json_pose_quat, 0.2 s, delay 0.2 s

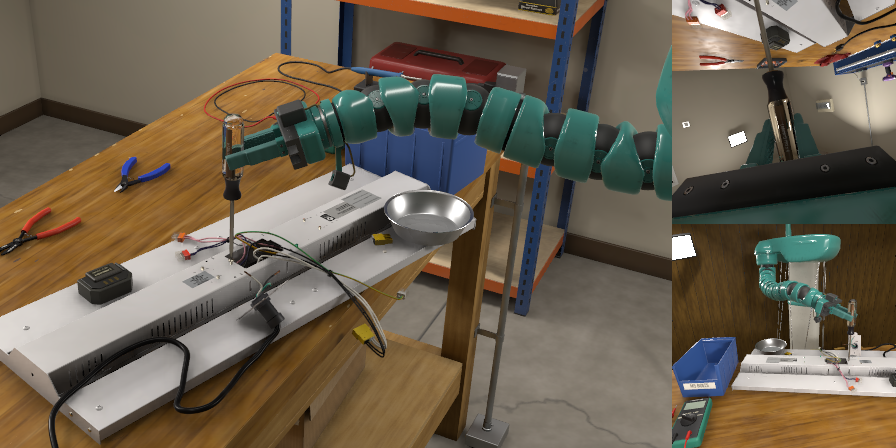R 567 590 227, 11 95 -28, -99 11 -1, 25. Camera -632 849 808, 82 -29 -49, -31 -95 3
{"arm": {"position": [0.567, 0.590, 0.227], "rotation": [0.448, -0.536, 0.596, 0.396], "gripper": 0.025}}

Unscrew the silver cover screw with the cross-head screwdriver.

{"arm": {"position": [0.563, 0.581, 0.221], "rotation": [0.433, -0.586, 0.535, 0.427], "gripper": 0.000}}
